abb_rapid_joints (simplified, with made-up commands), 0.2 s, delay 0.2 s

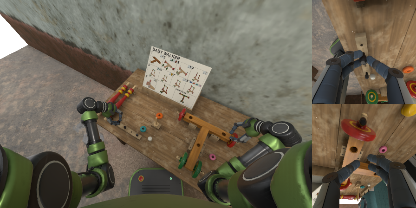R joints 56 -2 125 41 -104 152, 336 -429 154, -1 32 -95, -100 7 3, 16, tips 0 -17 146, 12 16 147, -12 15 147. L joints 20 1 108 46 -97 134, 454 245 84, -16 -25 -95, 73 -68 6, 7, tips 0 13 145, 12 -11 147, -12 -11 147. Torso joints 589. Base. Head 0 57. Camera 102 -1 841, 54 0 -84, 0 -100 0
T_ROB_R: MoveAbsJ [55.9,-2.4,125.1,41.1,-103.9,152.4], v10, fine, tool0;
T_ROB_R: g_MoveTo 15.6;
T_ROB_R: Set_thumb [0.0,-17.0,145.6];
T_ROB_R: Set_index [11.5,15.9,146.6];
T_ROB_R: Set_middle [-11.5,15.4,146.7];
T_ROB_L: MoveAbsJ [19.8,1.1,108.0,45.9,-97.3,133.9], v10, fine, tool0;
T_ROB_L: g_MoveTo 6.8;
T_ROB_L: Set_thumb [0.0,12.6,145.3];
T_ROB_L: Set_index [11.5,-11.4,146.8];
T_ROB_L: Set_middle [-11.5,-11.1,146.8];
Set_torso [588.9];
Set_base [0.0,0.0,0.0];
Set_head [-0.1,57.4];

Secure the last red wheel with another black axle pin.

T_ROB_R: MoveAbsJ [40.0,-8.6,130.4,41.5,-103.1,155.4], v400, fine, tool0;
T_ROB_R: g_MoveTo 15.3;
T_ROB_R: Set_thumb [0.0,-17.1,145.6];
T_ROB_R: Set_index [11.5,15.6,146.5];
T_ROB_R: Set_middle [-11.5,14.9,146.6];
T_ROB_L: MoveAbsJ [9.4,2.8,110.3,43.0,-95.7,141.6], v300, fine, tool0;
T_ROB_L: g_MoveTo 0.0;
T_ROB_L: Set_thumb [0.0,6.7,143.2];
T_ROB_L: Set_index [11.5,-6.1,144.8];
T_ROB_L: Set_middle [-11.5,-7.3,145.5];
